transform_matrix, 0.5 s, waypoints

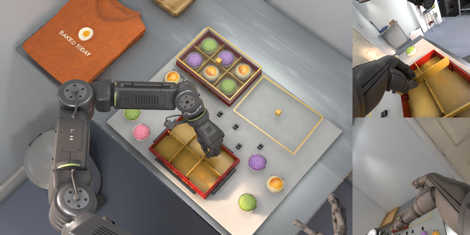R 518 -109 1135, 2 100 -3, 100 -2 5, 81, tips 13 -10 103, 18 89 104, 3 90 105, -11 90 102, -24 88 86. L 461 221 864, -12 -12 -99, -22 97 -9, 0, tips 13 -34 104, 20 -45 105, 6 -44 105, -8 -35 49, -18 -35 44. Camera 155 -202 2333, 18 35 -92, 82 -57 -5
right matrix: -0.045 0.999 0.023 0.518 0.031 -0.022 0.999 -0.109 0.999 0.045 -0.030 1.135; gripper: 0.081; thumb: 0.013 -0.010 0.103; index: 0.018 0.089 0.104; middle: 0.003 0.090 0.105; ring: -0.011 0.090 0.102; little: -0.024 0.088 0.086
left matrix: -0.967 -0.222 -0.124 0.461 -0.208 0.971 -0.118 0.221 0.146 -0.088 -0.985 0.864; gripper: 0.000; thumb: 0.013 -0.034 0.104; index: 0.020 -0.045 0.105; middle: 0.006 -0.044 0.105; ring: -0.008 -0.035 0.049; little: -0.018 -0.035 0.044

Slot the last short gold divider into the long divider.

right matrix: -0.045 0.999 0.023 0.518 0.031 -0.022 0.999 -0.109 0.999 0.046 -0.030 1.135
left matrix: -0.967 -0.222 -0.122 0.461 -0.208 0.971 -0.118 0.222 0.145 -0.088 -0.985 0.849; thumb: 0.014 -0.041 0.102; index: 0.019 -0.041 0.104; middle: 0.005 -0.040 0.103; ring: -0.009 -0.035 0.048
